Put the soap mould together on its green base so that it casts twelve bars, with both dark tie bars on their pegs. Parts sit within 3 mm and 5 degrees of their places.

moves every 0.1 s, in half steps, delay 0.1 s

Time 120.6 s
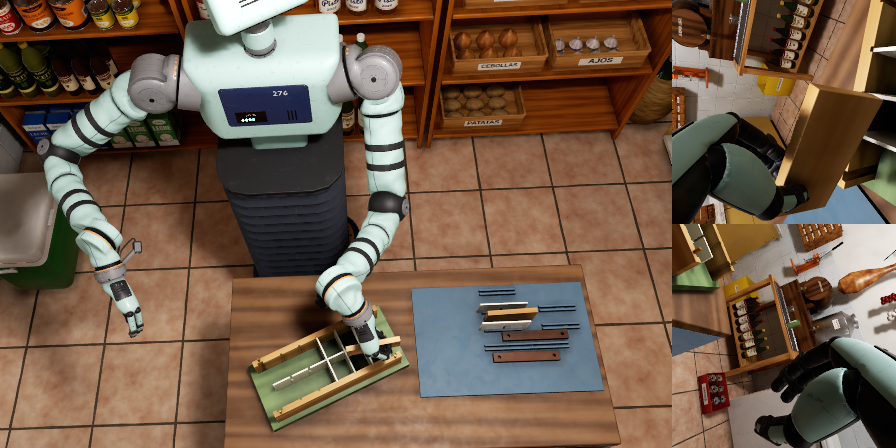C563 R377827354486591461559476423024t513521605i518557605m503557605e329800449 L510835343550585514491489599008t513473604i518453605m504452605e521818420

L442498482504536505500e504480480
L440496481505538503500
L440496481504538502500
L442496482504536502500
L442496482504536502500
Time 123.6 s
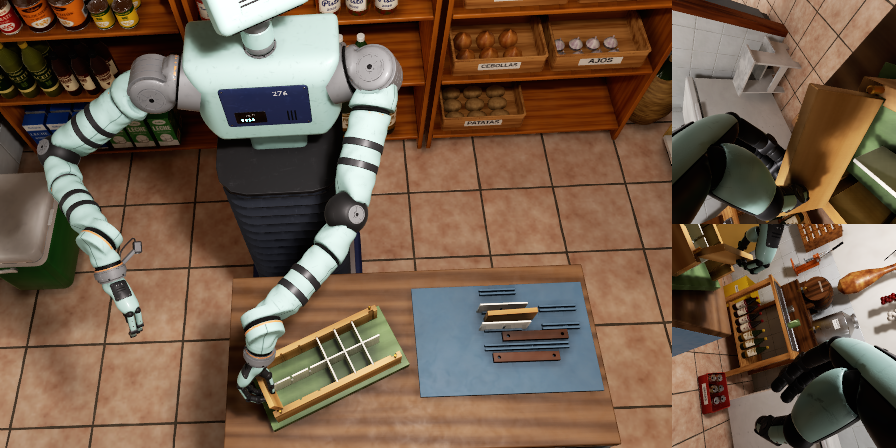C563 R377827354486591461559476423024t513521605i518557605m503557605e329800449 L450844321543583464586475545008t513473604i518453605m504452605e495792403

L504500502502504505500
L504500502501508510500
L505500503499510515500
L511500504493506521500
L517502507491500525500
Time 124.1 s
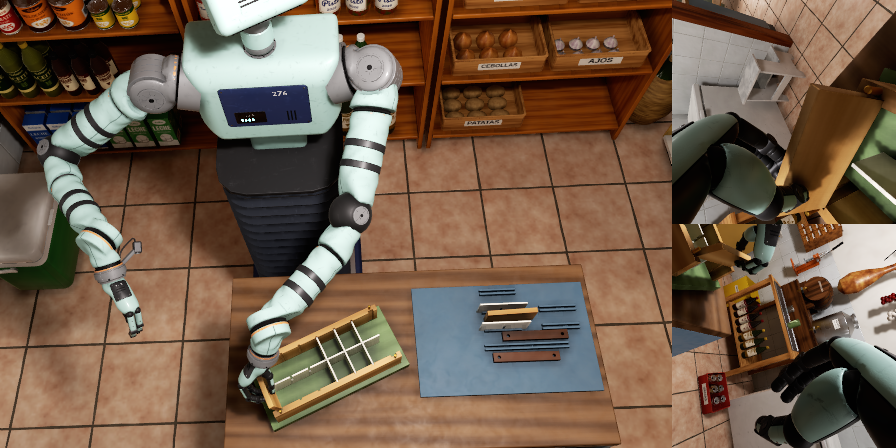C563 R377827354486591461559476423024t513521605i518557605m503557605e329800449 L450846320533587462590484540008t513472604i518453605m504452605e502797404

L515500506495498518500
L507498504
hold
hold
L505504503497500505500
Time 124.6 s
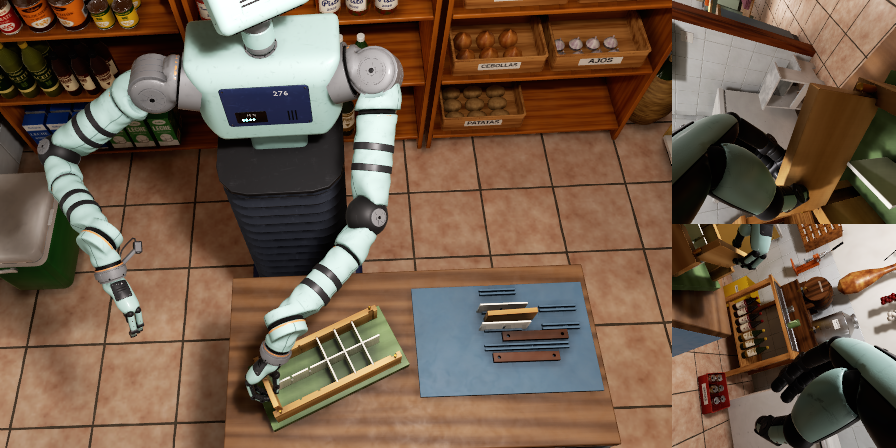C563 R377827354486591461559476423024t513521605i518557605m503557605e329800449 L451846321524588459591494541008t513473604i518453605m504452605e506800405

L509514505497500510500
L507526504
L505536503
L503538504
L500534504
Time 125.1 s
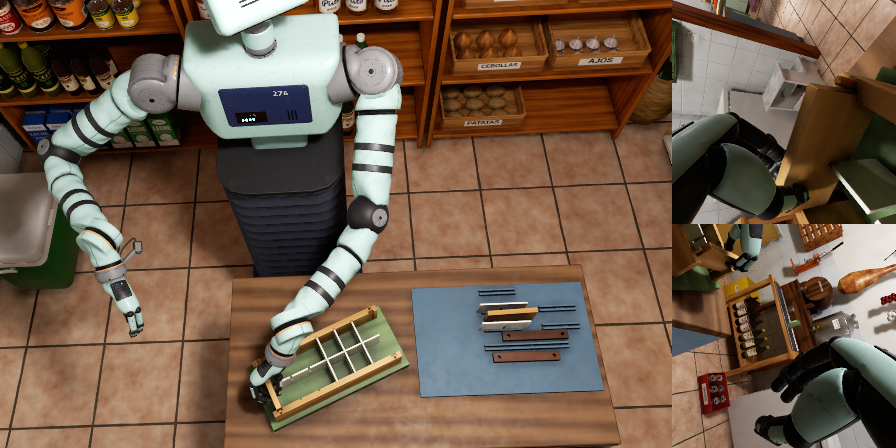C563 R377827354486591461559476423024t513521605i518557605m503557605e329800449 L452854321520589458591498541007t513472604i518452605m504452605e505803407

L501524503
L503514504
L503506504
hold
hold
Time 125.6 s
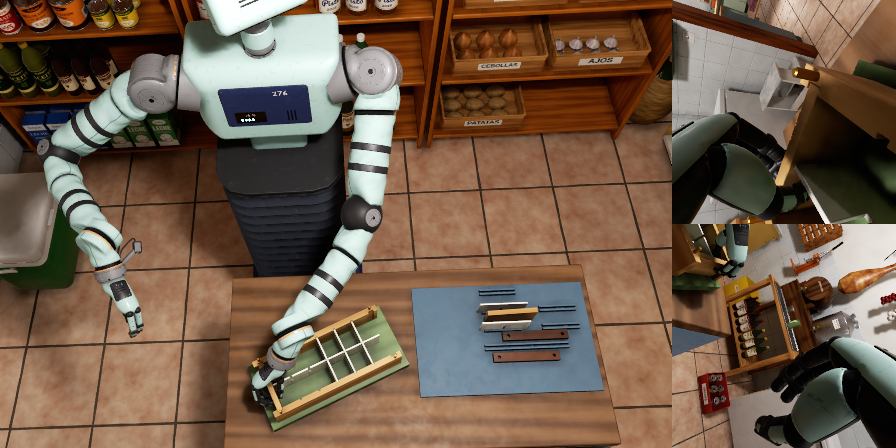C563 R377827354486591461559476423024t513521605i518557605m503557605e329800449 L452859321520588458591499541007t513472604i518453605m504452605e503803407

hold
Lt500494499i500504499m500502500
Lt501500500i500500501m500501500
Lt500501500i500499500m500499500
Lt500501500i500498500m500498500
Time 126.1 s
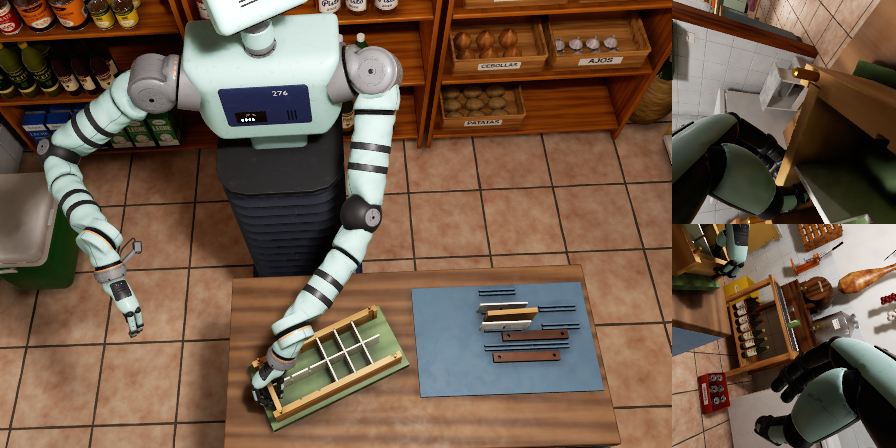C563 R377827354486591461559476423024t513521605i518557605m503557605e329800449 L452859321520588458591498541009t513474604i518452606m504452606e503803407

Lt500502499i500498499m500497499
Lt500502500i500497500m500497500
Lt500508500i500490500m500490500
hold
Lt500504500
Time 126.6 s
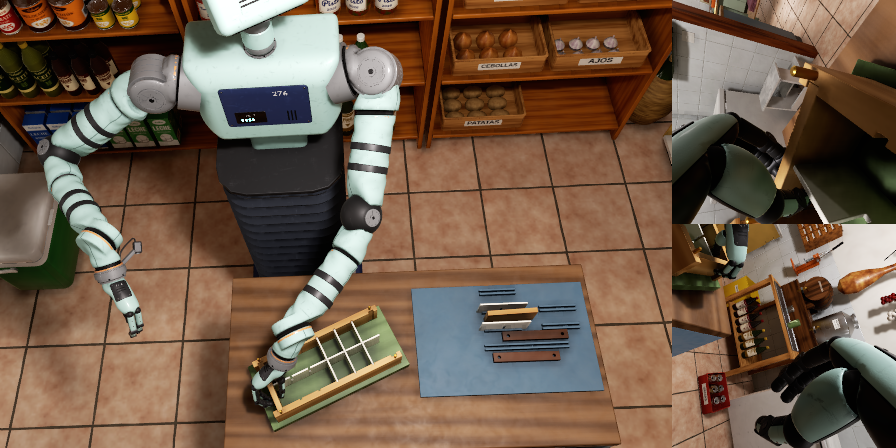C563 R377827354486591461559476423024t513521605i518557605m503557605e329800449 L452859321520589458591498541021t513479604i518445606m504445605e503803407

hold
hold
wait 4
L501494503
L503476504
L507444504
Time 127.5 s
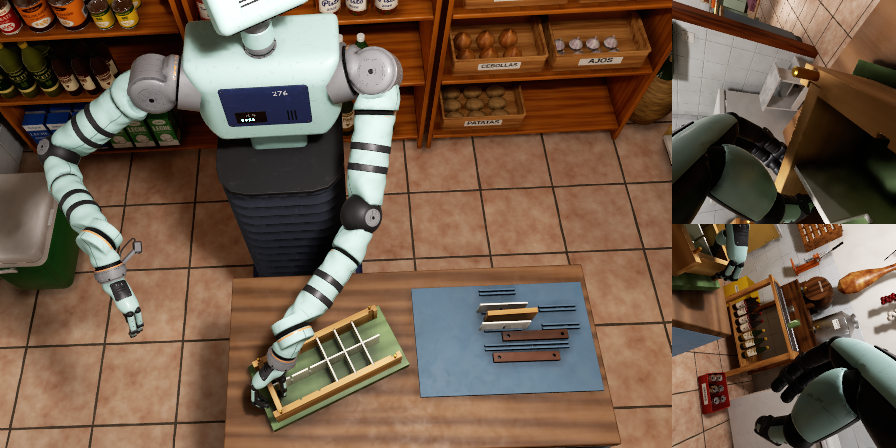C563 R377827354486591461559476423024t513521605i518557605m503557605e329800449 L452857321521588458591498541028t513481604i518441606m504441605e504803407

L527428506499492502500
L558434511499484502500
L585454515500480500500
L600478518502478501500
L606494519502476501500
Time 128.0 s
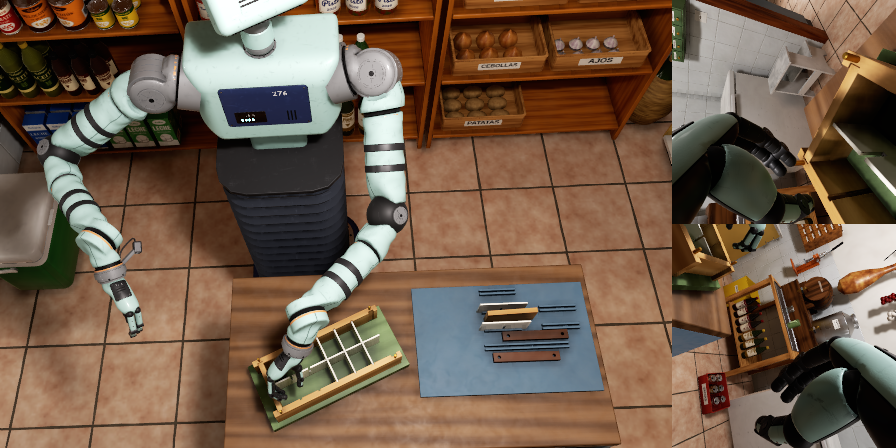C563 R377827354486591461559476423024t513521605i518557605m503557605e329800449 L469844324525589461584499553028t513481604i518441606m504440605e522808410

L606500519500476500500
L605502521500476500500e567514532
L606502524500476500500
L605500526500478500500
L605502526501478498500
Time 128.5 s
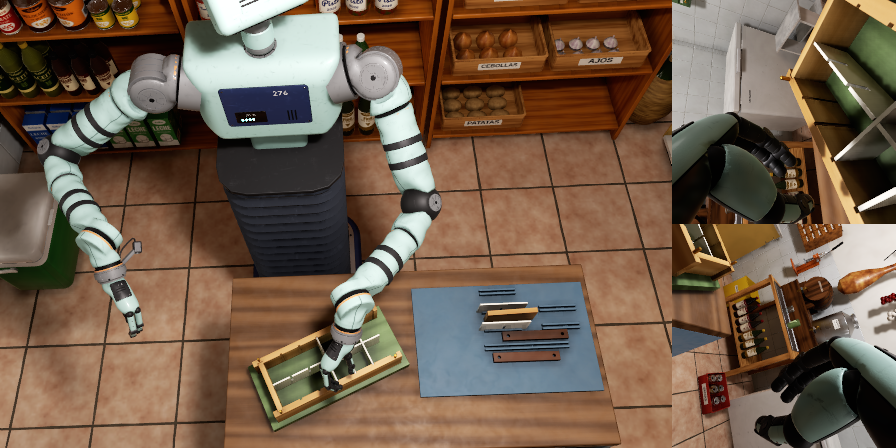C563 R377827354486591461559476423024t513521605i518557605m503557605e329800449 L497844330533589468571500571028t513481604i518441606m504440605e540812421

L604502527501476498500
L603500529500476500500
L603500529500478500500
L602502531500478500500
L601500533500478500500
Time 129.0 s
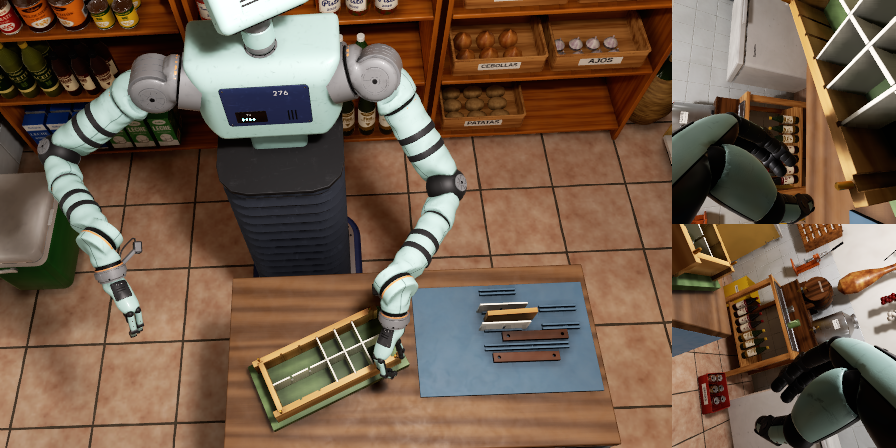C563 R377827354486591461559476423024t513521605i518557605m503557605e329800449 L526845338539589476554500584028t513481604i518441606m504440605e554813433

L601500533500478500500
L598500533500476500500
L597500535500476500500
L598500538500478500500
L598500538500478500500
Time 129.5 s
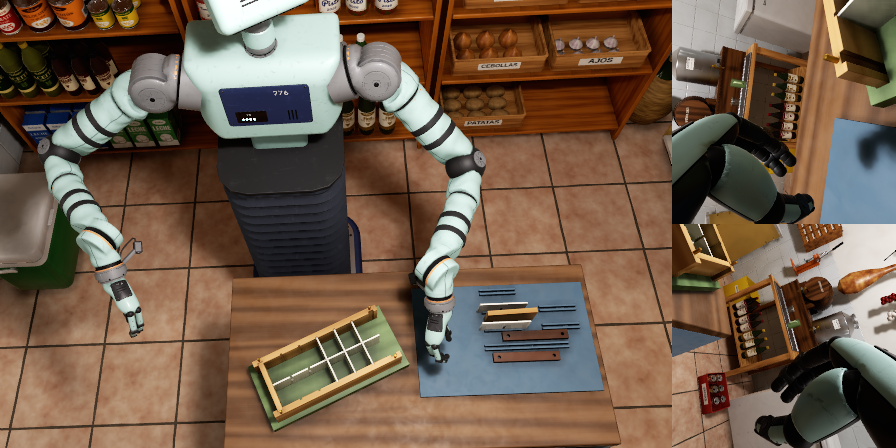C563 R377827354486591461559476423024t513521605i518557605m503557605e329800449 L554846348542589484534500594028t513481604i518441606m504440605e566811446

L598500538501476498500
L597500540501476498500
L596500541500478500500
L595500543500478500500
L595500543500478500500
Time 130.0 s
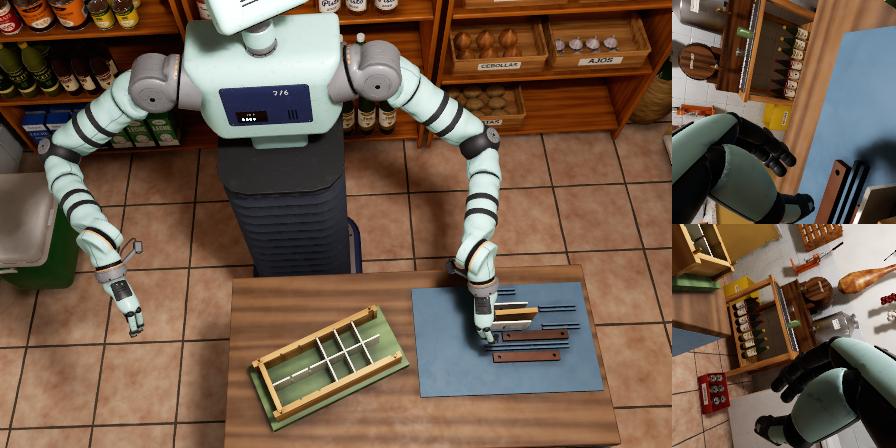C563 R377827354486591461559476423024t513521605i518557605m503557605e329800449 L581847359544589494513500599028t513481604i518441606m504440605e573807457

L594502545500478500500
L586508543499478497500
L576518537499480497500
L554526527500486500500
L526532514
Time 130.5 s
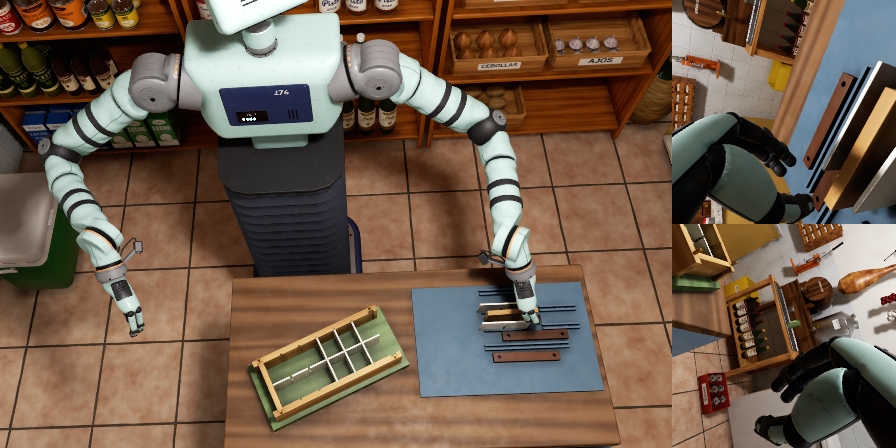C563 R377827354486591461559476423024t513521605i518557605m503557605e329800449 L603852369545589502495500600028t513481604i518441606m504440605e576804464

L508526507
hold
hold
hold
hold
hold
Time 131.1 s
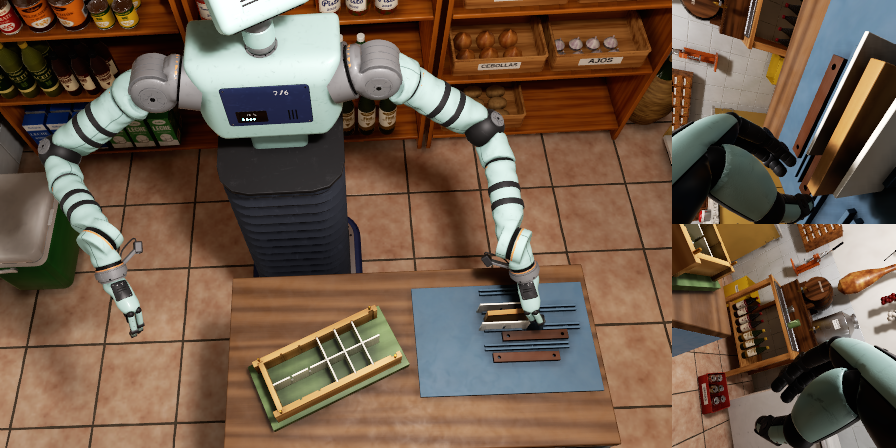C563 R377826354486591461559476423024t513521605i518557605m503557605e329800449 L604855370545589502494500600028t513481604i518441606m504440605e575806464

L497496501
hold
hold
hold
L497504501
L496510500
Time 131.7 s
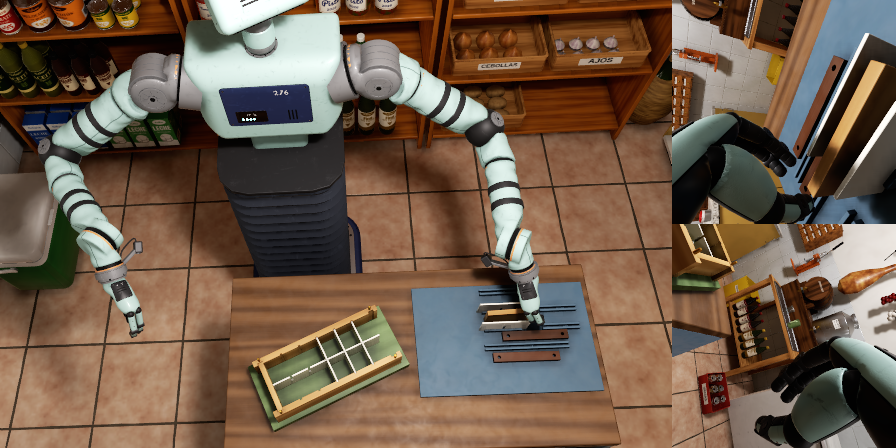C563 R377827354486591461559476423024t513521605i518557605m503557605e329800449 L603856370545589502494500600028t513481604i518441606m504440605e575806464

L497512501
L499510502
L499508502
L499508502
L499508502
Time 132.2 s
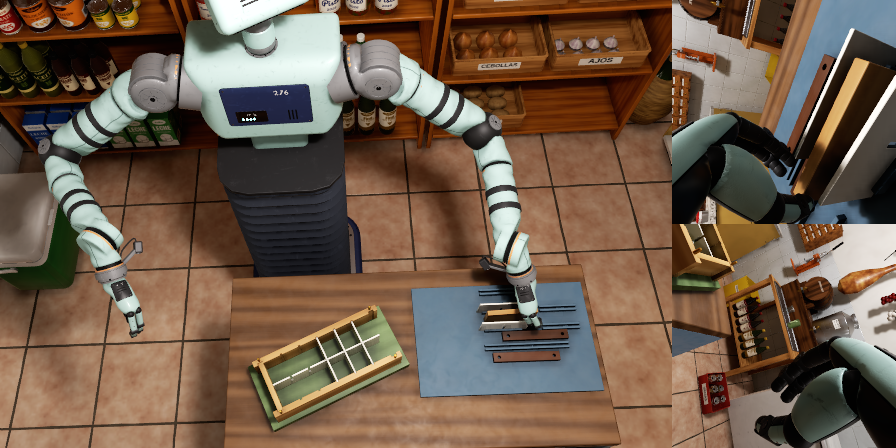C563 R377827354486591461559476423024t513521605i518557605m503557605e329800449 L603860370545589502495500600028t513481604i518441605m504440605e574808463

L499508502
L499510502
L501508503
hold
L498500504
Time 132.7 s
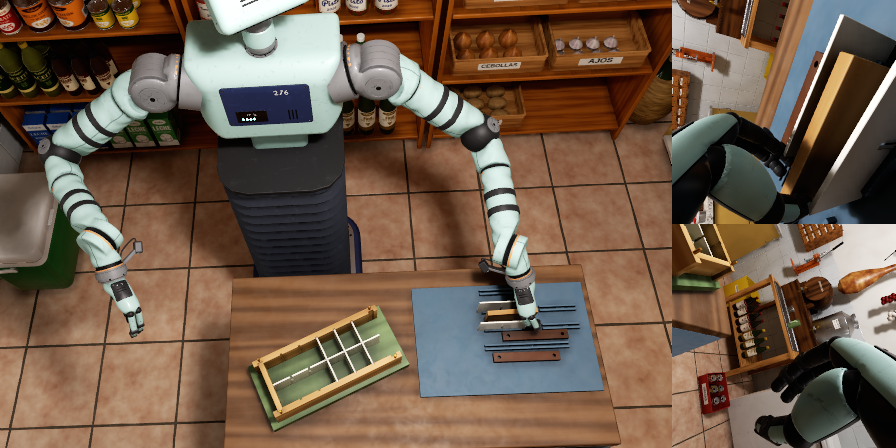C563 R377827354486591461559476423024t513521605i518557605m503557605e329800449 L603862369545589502494500600027t512480604i518441605m504440605e573809463

hold
hold
Lt502498501i500503500m500503500
Lt502496501i500506500m500505500
Lm500505500
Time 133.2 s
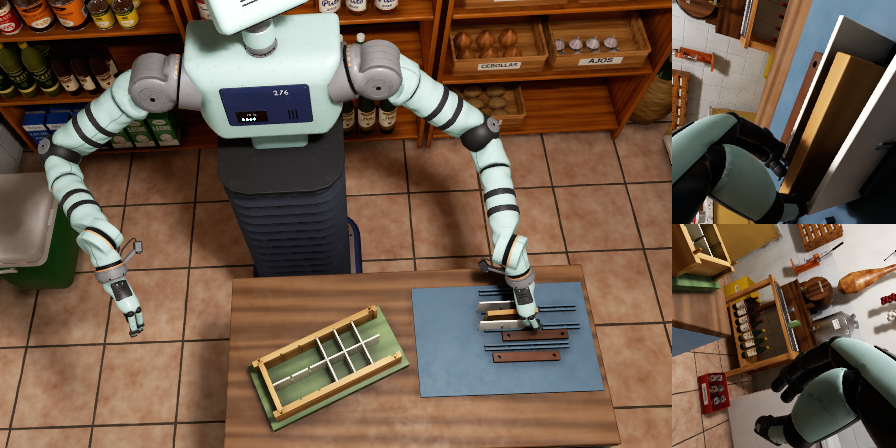C563 R377827354486591461559476423024t513521605i518557605m503557605e329800449 L603863370545589503495500600023t512478605i518443606m504443605e573809463

Lt501495500i500506500m500505500
Lt500494500i500501500m500505500
Lt500494500m500505500
Lt500495500m500506500
Lt500499499i500503499m500501499
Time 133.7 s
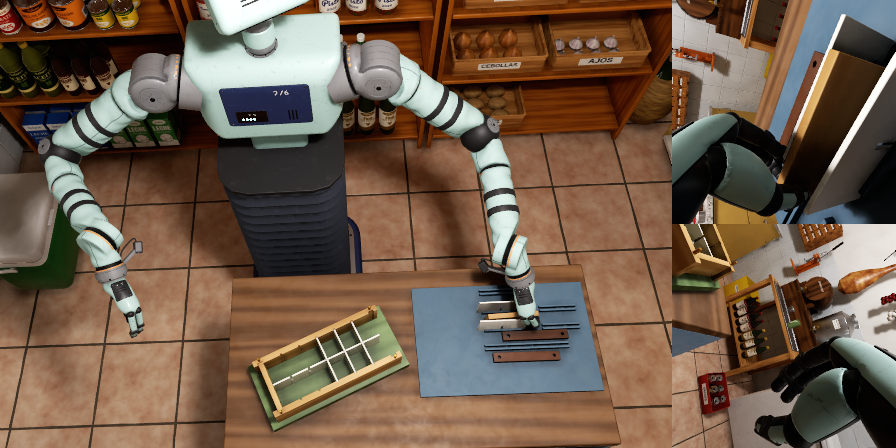C563 R377827354486591461559476423024t513521605i518557605m503557605e329800449 L603863370545589502494500600012t513472605i518445606m504449606e573809463

Lt500494498i500507499m500502499
Lt501489496i500509497m500503498
L499494502t501487496i500510497m500504498
L498480504t501489496m500505497
L498464504i499506498m500506497
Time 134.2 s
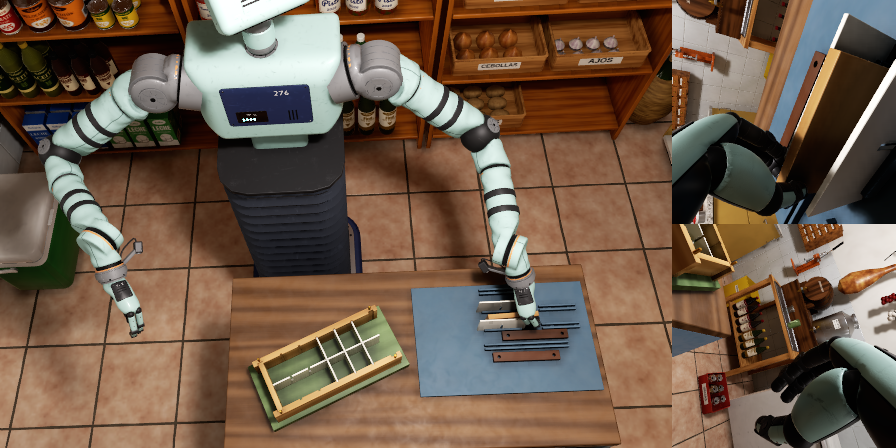C563 R377827354486591461559476423024t513521605i518557605m503557605e329800449 L603861369545589502494500600008t513470604i518449605m504449605e573808463

L499448502t501491497i499504499m500505498
L500436500t500493498i499503499m500504499
L500440500t500492497
L500450500t500491497i500505499
L500470500t500489496i500506498
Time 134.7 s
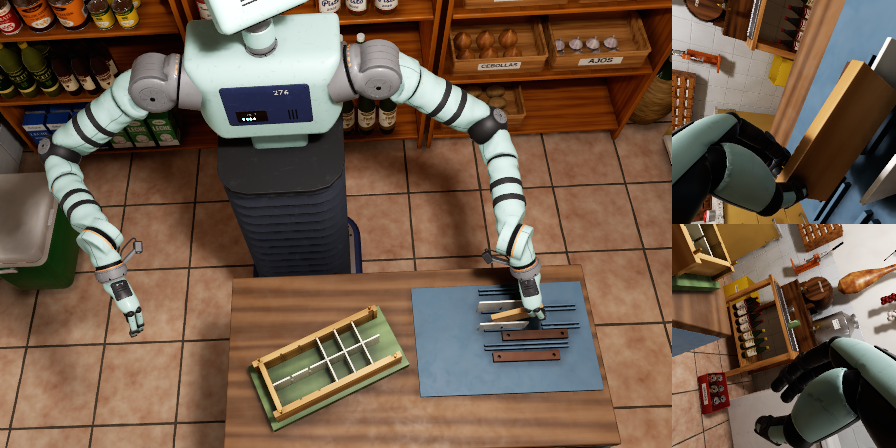C563 R377827354486591461559476423024t513521605i518557605m503557605e329800449 L603847369545589502495500600008t513470604i517449605m504450605e577803464

L499488502m500504498
hold
hold
L495466502500500504500
L484440500500502509500
